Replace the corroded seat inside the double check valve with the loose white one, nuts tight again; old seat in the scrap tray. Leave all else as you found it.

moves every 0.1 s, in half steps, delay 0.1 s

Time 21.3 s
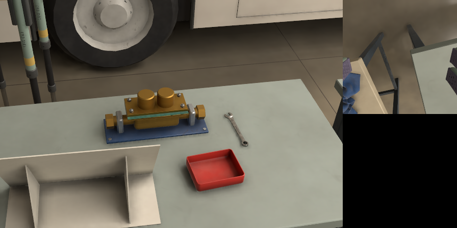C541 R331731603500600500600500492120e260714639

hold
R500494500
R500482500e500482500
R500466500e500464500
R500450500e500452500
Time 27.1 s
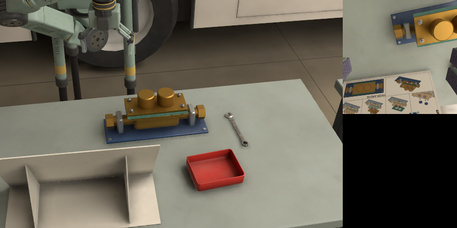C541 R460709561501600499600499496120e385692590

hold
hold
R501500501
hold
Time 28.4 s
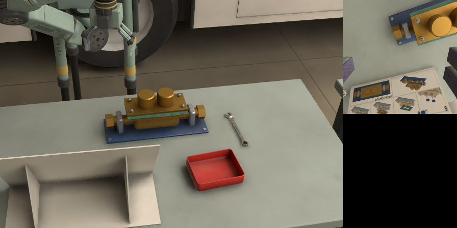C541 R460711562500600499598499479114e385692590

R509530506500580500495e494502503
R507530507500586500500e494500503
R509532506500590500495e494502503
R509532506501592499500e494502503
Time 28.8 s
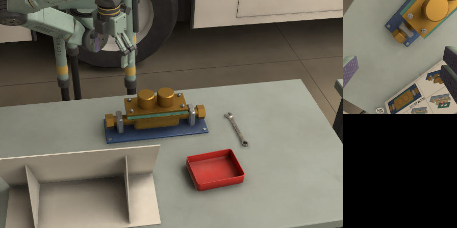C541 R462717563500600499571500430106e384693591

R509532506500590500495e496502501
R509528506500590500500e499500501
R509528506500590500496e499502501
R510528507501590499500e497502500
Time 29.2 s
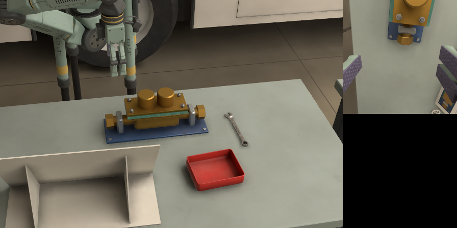C541 R464724564499600500514500401099e384693591

R510528507500592500496e499502499
R509526506500590500500e499502499
R509524506500592500495e499504499
R509522506500590500500e500512489
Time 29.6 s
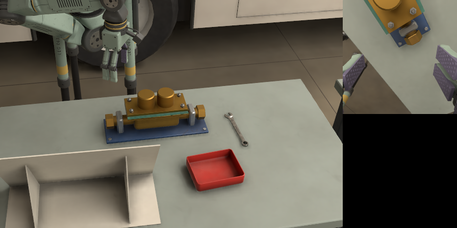C541 R466729565499600500451500413092e383693591

R510522507500590500495e500530472
R509522506500590500500e502544460
R509520506500590500495e502538466
R510520507500590500500e504522479
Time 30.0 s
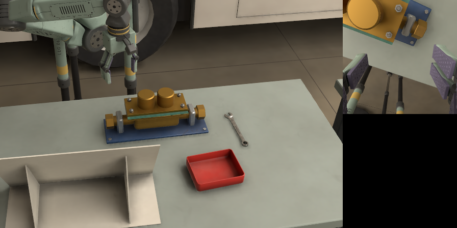C541 R468734567499600501409500459084e384700585

R510518507500592500496e503510489
R509516506500590500500e503510491
R509514506500588500496e503502497
R509512506500586500500e504506493
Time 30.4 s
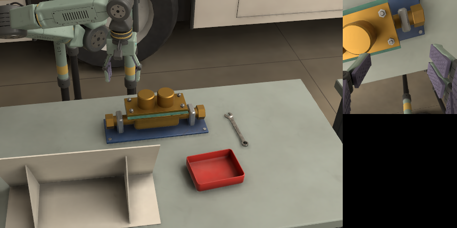C541 R470738568500600501403500524077e384702583

R507508504500580500500e503500497
R506506503500564500500e504504496
R504504501500544500500e506508491
R503502503500526500500
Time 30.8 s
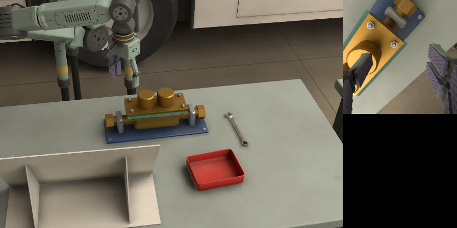C541 R471739569500600501427500568074e385703582

R501500501500516500500
hold
hold
R500500500500500500500
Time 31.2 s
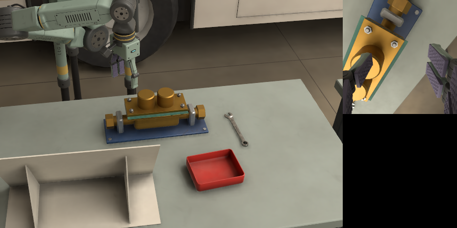C541 R472740569500600501435500576074e385702582

hold
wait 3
R499500499
hold
hold
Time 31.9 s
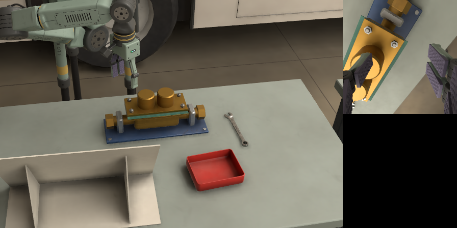C541 R471739569500600501435500576074e385702582

hold
R503506497500500500486
R504512496500500500475
R506514497
R506514497500500500469e503510491
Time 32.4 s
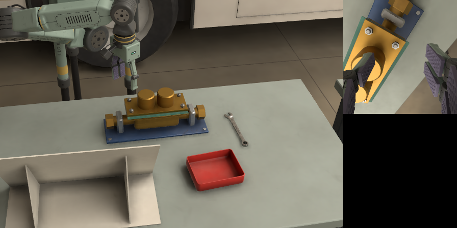C541 R472741568500600501435500576060e385702582

R503512497
R503514497500500500473
R504514496
R506516497500500500487
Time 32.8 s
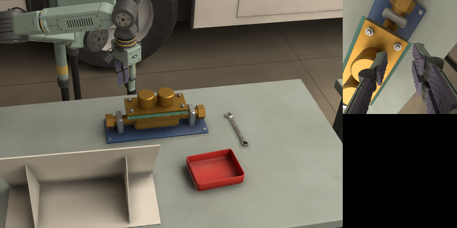C541 R473744568500600501435500576025e386704580

R504524499
R501532499
R501542499
R500546500
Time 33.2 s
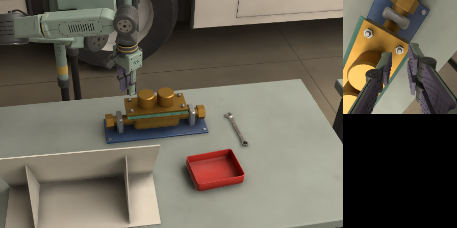C541 R473751567500600501435499576021e385706579

R500540500
R500532500
R500518500
hold
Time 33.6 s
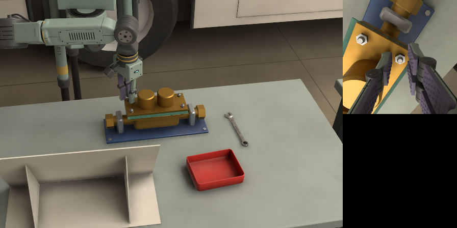C541 R474758567500600501435499576021e385708579

hold
R500500500500500500486
hold
hold
hold
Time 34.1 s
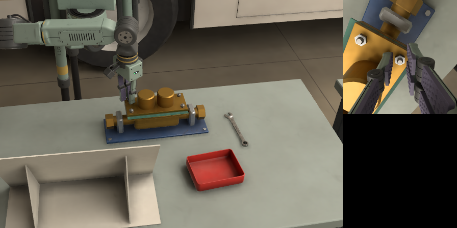C541 R473758567500600501435500576013e385708579

hold
hold
R500500500500492500500
R500500500500458500500e503528483
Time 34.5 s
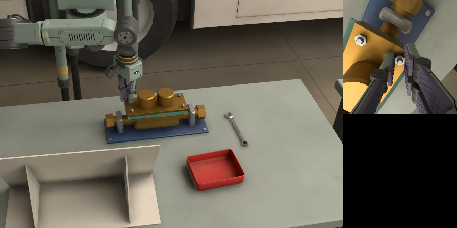C541 R473758567500600501434500575012e385709578

R500500500500418500500
R500500500500396500500
R500500500500394500500e507536479
R500500500500394500500e504522487
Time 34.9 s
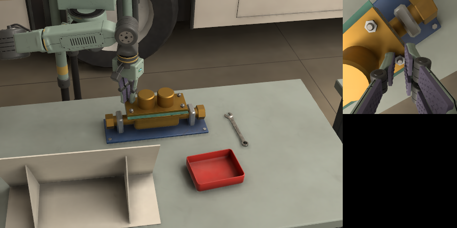C541 R474757567500600500404500528012e386717573

R499500501500390500500e499502499
R497500500500390500500e500502500
R497500500500390500500e499500501
R497500500500392500500e497498503
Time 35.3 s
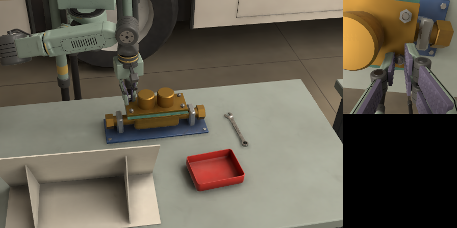C541 R474757567500600500412500453012e386719572

R497500500500392500500e500500500
R497500500500392500500e497496503
R497500500500390500500e500500500
R496500499500392500500e499500501
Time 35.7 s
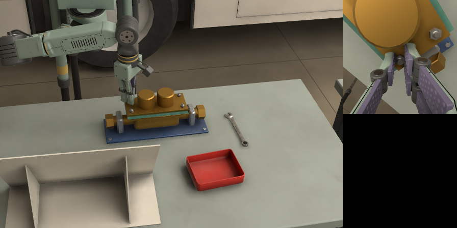C541 R474757568500600500471500404012e386718573

R496500499500392500500e500498503
R497500497499392501500e500502500
R497500497499394501500e501496501
R497500497499394501500e500498500
